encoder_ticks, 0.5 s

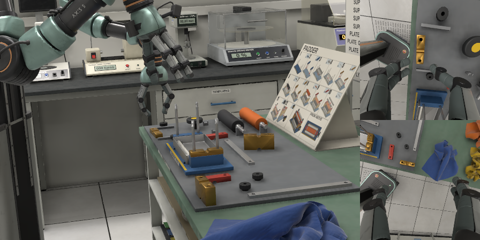R joints 11 18 120 23 -111 57, 488 -280 1136, 31 7 -95, 67 -72 17, 126, tips 0 -75 146, 12 74 147, -12 74 147. L joints -34 34 117 28 -80 -134, 244 349 917, 0 -1 -100, 86 51 -1, 39, tips 0 29 146, 12 -28 147, -12 -28 146. Torso joints 923. Base. Camera 859 -1466 1332, -28 93 -23, 96 27 -5
2173,2253,3418,2313,783,2700,126,0,-75,146,12,74,147,-12,74,147,1661,2431,3383,2370,1141,522,39,0,29,146,12,-28,147,-12,-28,146,923,0,0,2048

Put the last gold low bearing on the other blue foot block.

2172,2254,3418,2314,783,2700,126,0,-75,146,12,74,147,-12,74,147,1705,2315,3231,2288,1222,421,40,0,30,145,12,-28,146,-12,-28,146,924,0,0,2048
